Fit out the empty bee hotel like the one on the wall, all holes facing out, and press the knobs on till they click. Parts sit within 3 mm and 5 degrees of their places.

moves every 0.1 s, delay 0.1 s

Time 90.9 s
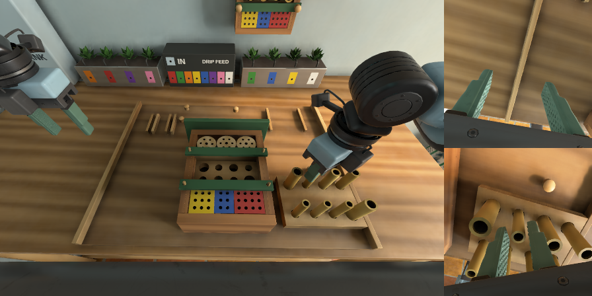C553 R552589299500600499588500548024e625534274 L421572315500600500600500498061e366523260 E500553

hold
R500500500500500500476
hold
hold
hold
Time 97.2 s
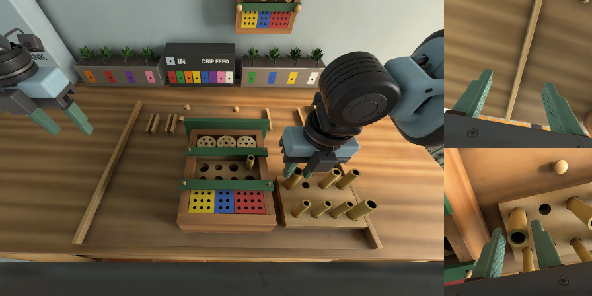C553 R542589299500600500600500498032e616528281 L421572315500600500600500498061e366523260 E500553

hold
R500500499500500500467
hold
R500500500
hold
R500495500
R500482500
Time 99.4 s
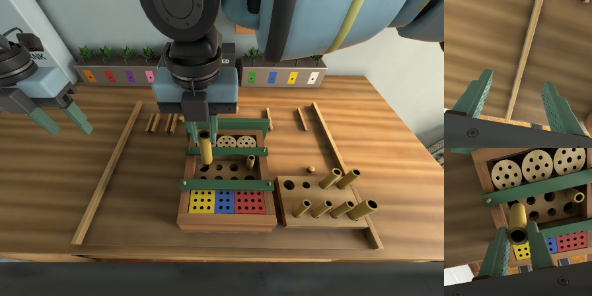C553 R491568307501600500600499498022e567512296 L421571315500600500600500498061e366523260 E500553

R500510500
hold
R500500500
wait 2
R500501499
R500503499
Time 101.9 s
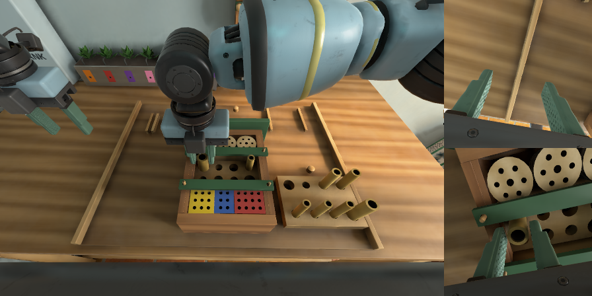C553 R490585307501600500600499498029e565520299 L421571315500600500600500498061e366523260 E500553

R500496500
R502482500
R508469500
R524467498
R539474496e538485491
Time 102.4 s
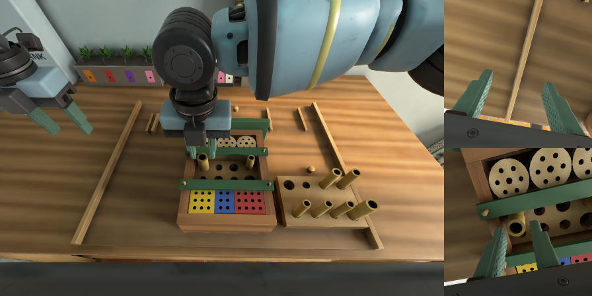C553 R491578307500600500600500498029e567517298 L421571315500600500600500498061e366523260 E500553

R549488495e548492489
R553499494e551501488
R555505494e553506485
R554506495e551508482
R554507494e551509478
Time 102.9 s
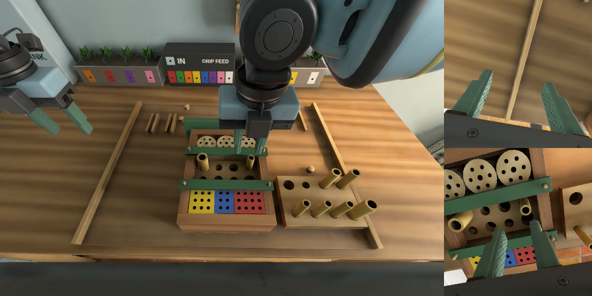C553 R516572304500600500600500498029e592515292 L421571315500600500600500498061e366523260 E500553

R553506494e549509474
R554506494e548511470
R553506495e546513467
R553505495e542513464
R550507495e537515464
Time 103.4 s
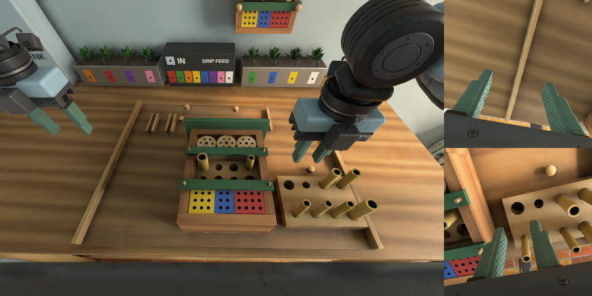C553 R545576301500600500600500498029e619521276 L421571315500600500600500498061e366523260 E500553

R538510496e527513471
R524513497e517510481
R510508499
R502503500
hold
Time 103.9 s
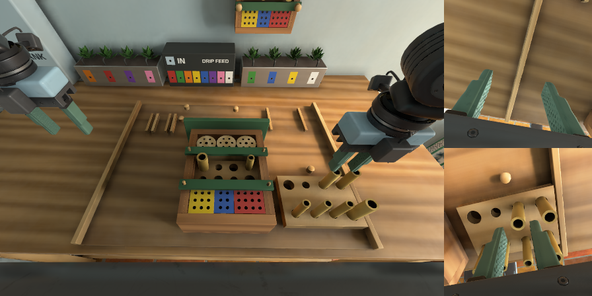C553 R563580298500600500600500498029e631526263 L421571315500600500600500498061e366523260 E500553

hold
R500508500
R500516501
R500520500
R500518500
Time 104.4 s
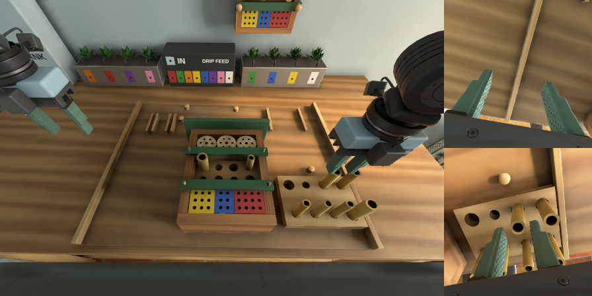C553 R563584299500600500600500498029e631528264 L421571315500600500600500498061e366523260 E500553

R500510500
R500503500
R500500500
hold
R500500500500500500470
hold
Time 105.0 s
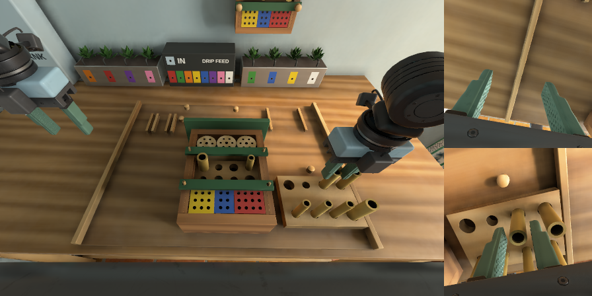C553 R563589299500600500600500498029e631530264 L421571315500600500600500498061e366523260 E500553

hold
hold
R500498500
R500487500
R500473501
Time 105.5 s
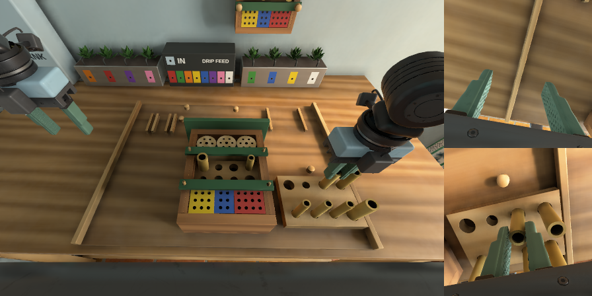C553 R563589299500600500600500498018e631530264 L421571315500600500600500498061e366523260 E500553

R498460501
R493454501e494477502
R483455502
R471460504
R461471506
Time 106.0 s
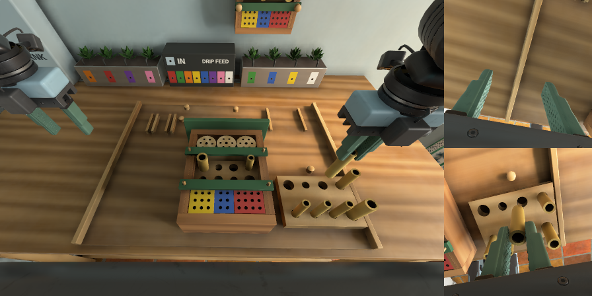C553 R559568299500600500600500498018e628521266 L421571315500600500600500498061e366523260 E500553

R454481507e463479529
R450490507e459481529
R448495506e456485528
R448498507e456488525
R448500507
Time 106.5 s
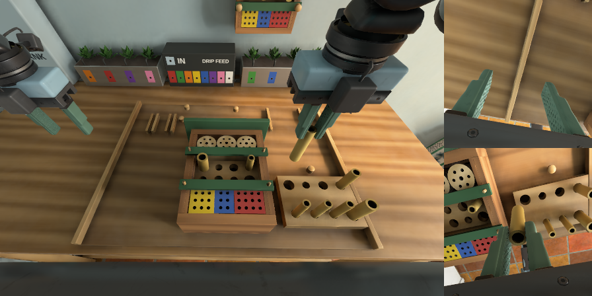C553 R535558303501600500600499498018e608510281 L421571315500600500600500498061e366523260 E500553

R448502507
R452508506
R465521504
R481532502e484511510
R493531501500500501500e495511506
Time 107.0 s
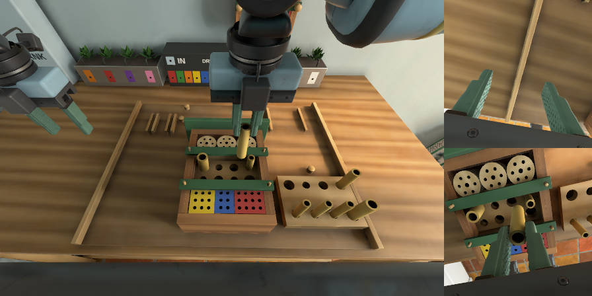C553 R510562306501600500600499498018e585509292 L421571315500600500600500498061e367523260 E500553

R499524500
R501513500
R500504500
hold
hold
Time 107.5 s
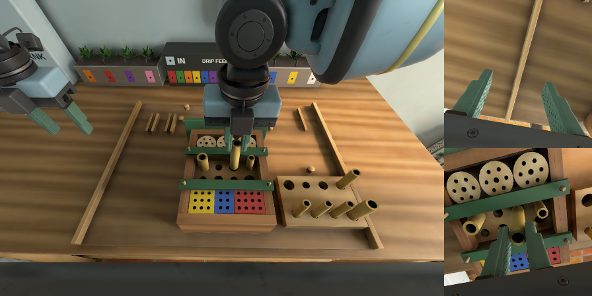C553 R508573306500600500600500498018e583513294 L421571315500600500600500498061e366523260 E500553

R501501500
R500503501
R500506501
R500509500
R500517499
R500523500
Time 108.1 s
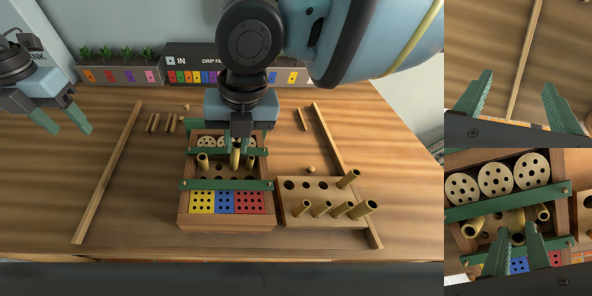C553 R508575307500600500600500498018e583514294 L421571315500600500600500498061e366523260 E500553

R500523500
R500519500
R500511500
hold
hold
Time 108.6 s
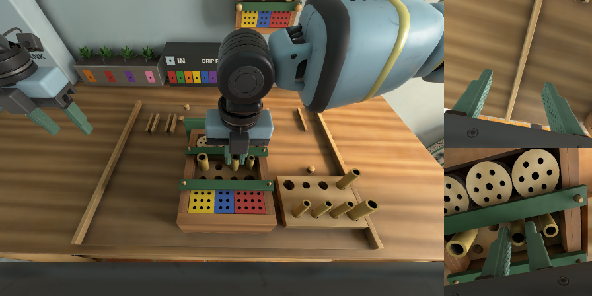C553 R508586307500600500600500498018e583520296 L421571315500600500600500498061e366523260 E500553

R500500500500500500510
R500500500500500500507
hold
hold
R500498500
R501486500e500490497
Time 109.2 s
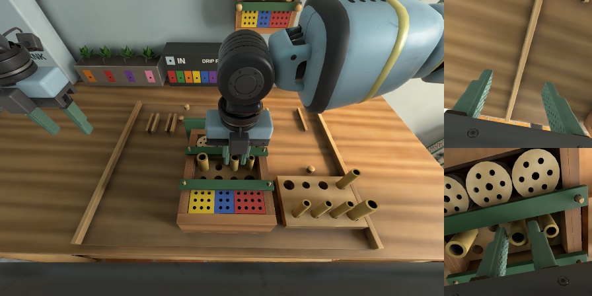C553 R508586307500600500600500498025e583520296 L421571315500600500600500498061e366523260 E500553

R504473498e504484494
R513468491498500500500e513484491
R524472482495500500500e525488488
R533484476494500500500
R538498473493500500500
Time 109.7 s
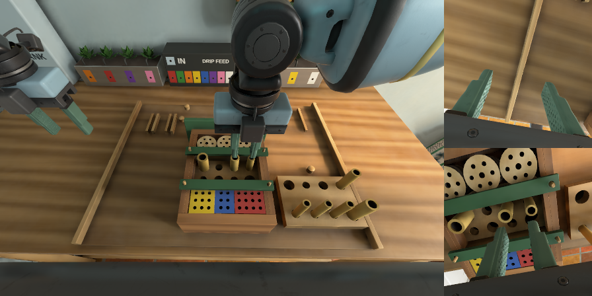C553 R513574303500600497600500498025e589514292 L421571315500600500600500498061e366523260 E500553

R539506472493500500500
R539508472493500500500
R538508472493500500500
R535509475493500500500e533509479
R526512481494500499500
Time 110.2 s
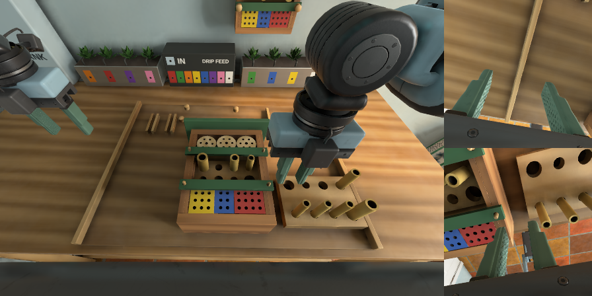C553 R533575288499599485600501498025e610518283 L421572315500600500600500498061e366523260 E500553

R515513488
R507509494498500500500
hold
hold
hold
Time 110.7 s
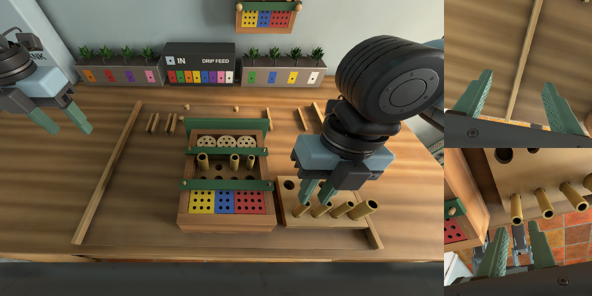C553 R541580281499598479600501498025e617522278 L421571315500600500600500498061e366523260 E500553

R500504501
R500509501
R500514500
R500516500
R500515500
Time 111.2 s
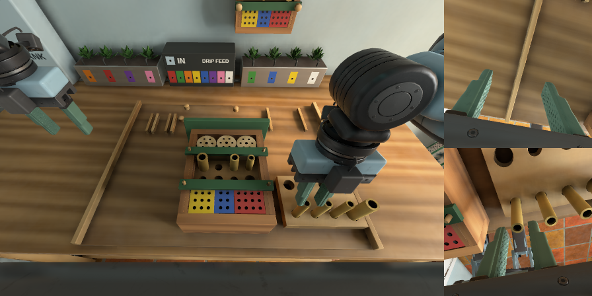C553 R541584282499598479600500498025e617523279 L421571315500600500600500498061e366523260 E500553

R500511500
R500506500
hold
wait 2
R500500500500500500474
hold
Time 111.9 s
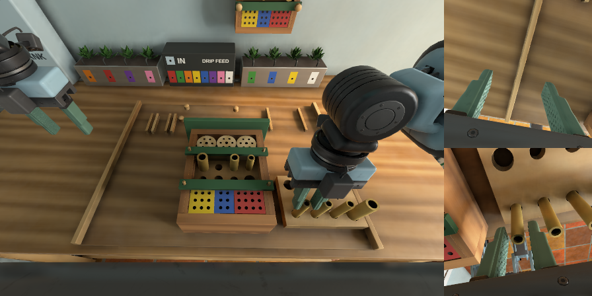C553 R541588282499598479600500498025e617526280 L421571315500600500600500498061e366523260 E500553

hold
hold
R500492500
R500478500
R498464501501500499500e498479496
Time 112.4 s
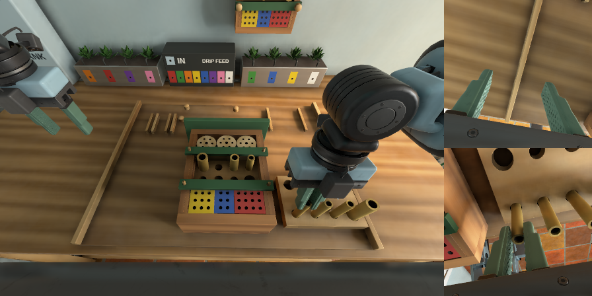C553 R541587282499598478600500498014e617525279 L421571315500600500600500498061e366523260 E500553

R495453502e494474497
R488451507e486474502
R478455513e476475509
R467464519e466479516
R459474523e458483520
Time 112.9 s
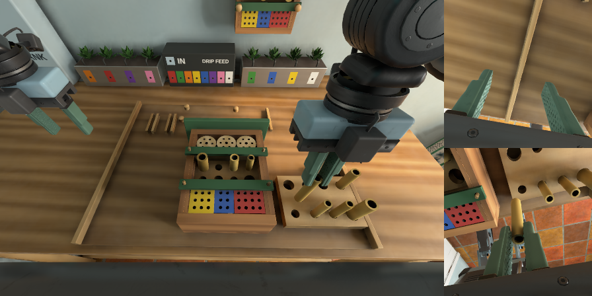C553 R536564285500598479600500498014e611513280 L421571315500600500600500498061e366523260 E500553

R454484526e454488521
R453492528e452493520
R453501527e452498518
R453509527
R459520524
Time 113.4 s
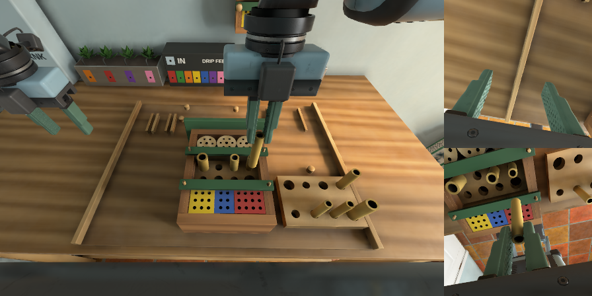C553 R512556298500598479600499498014e587507291 L421571315500600500600500498061e366523260 E500553

R471532517
R483536511
R493531505
R498520502
R500509500e502501500
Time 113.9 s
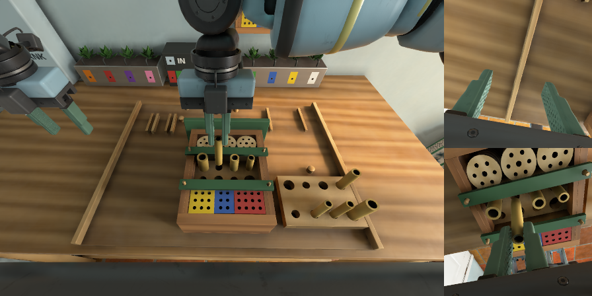C553 R498570307500598479600499498014e572515297 L421571315500600500600500498061e366523260 E500553

hold
hold
hold
R500502500
R500504500
